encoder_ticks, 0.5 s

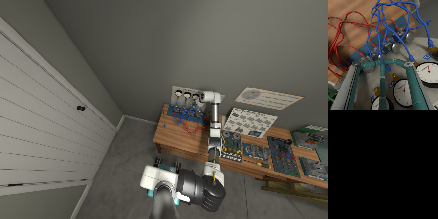R joints 50 17 -18 77 -146 104 173, 693 -128 232, 25 16 -96, 88 39 29, 2, tips 0 -6 199, 9 5 200, -7 1 200. Torso joints 535. Base. Camera 42 10 1184, 49 13 -86, 25 -97 0
2619,2239,1839,2921,387,3235,4017,2,0,-6,199,9,5,200,-7,1,200,535,0,0,2048

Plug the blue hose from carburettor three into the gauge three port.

2646,2227,1836,2874,380,3222,4003,39,0,19,188,-26,-15,182,25,-15,182,535,0,0,2048
